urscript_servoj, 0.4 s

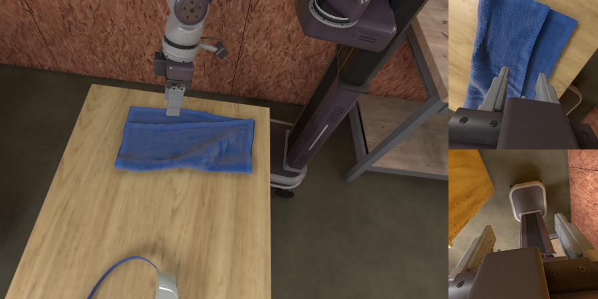R joints -35 16 -2 114 0 52 35, 350 13 1246, 0 0 -100, 0 -100 0, 94. L joints 40 27 27 88 -16 26 -6, 396 511 1108, 9 23 -97, 35 -92 -19, 44. Torso joints 890. Camera 268 916 1635, -1 -51 -86, -98 -17 12
servoj([-0.6061, 0.2872, -0.0392, 1.9900, -0.0012, 0.9034, 0.6065]) # right
rq_move(0) # right
servoj([0.7050, 0.4746, 0.4704, 1.5424, -0.2866, 0.4476, -0.1108]) # left
rq_move(137) # left
set_torso([0.890])

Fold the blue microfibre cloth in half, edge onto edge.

servoj([-0.6054, 0.2858, -0.0394, 1.9915, -0.0006, 0.9043, 0.6056]) # right
servoj([0.6390, 0.8185, 0.3122, 1.1169, -0.2100, 0.7146, 0.3100]) # left
rq_move(125) # left
